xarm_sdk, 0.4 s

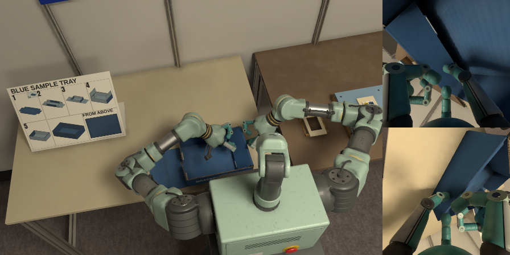R 424 -68 58, -1 58 -82, -2 82 58, 9, tips 0 0 147, 16 9 108, -17 9 108. L 428 -5 51, -2 -66 -75, 2 75 -66, 10, tips 0 1 148, 16 -9 108, -17 -9 108. Base. Camera -305 171 1335, 55 -1 -84, -15 -99 -8
right.set_servo_cartesian([423.6, -68.2, 57.8, 144.6, 0.2, -178.6])
right.set_gripper_position(55)
right.move_thumb(0.0, -0.1, 146.9)
right.move_index(16.0, 9.2, 107.9)
right.move_middle(-16.9, 9.5, 108.2)
left.set_servo_cartesian([428.4, -4.6, 51.1, -138.9, -0.4, 178.3])
left.set_gripper_position(60)
left.move_thumb(0.0, 1.1, 147.7)
left.move_index(16.2, -9.4, 108.3)
left.move_middle(-16.7, -9.4, 108.1)
base.move(0.0, 0.0, 0.0)

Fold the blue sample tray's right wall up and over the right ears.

right.set_servo_cartesian([423.1, -62.7, 55.8, 144.6, 0.1, -176.8])
right.set_gripper_position(58)
right.move_thumb(0.0, 0.3, 146.8)
right.move_index(16.0, 9.3, 107.8)
right.move_middle(-16.9, 9.5, 108.1)
left.set_servo_cartesian([420.8, -21.0, 33.9, -136.9, -0.2, 182.7])
left.set_gripper_position(72)
left.move_thumb(0.0, 4.0, 148.5)
left.move_index(16.3, -9.5, 108.8)
left.move_middle(-17.0, -9.6, 108.8)
base.move(0.1, 0.0, 0.0)
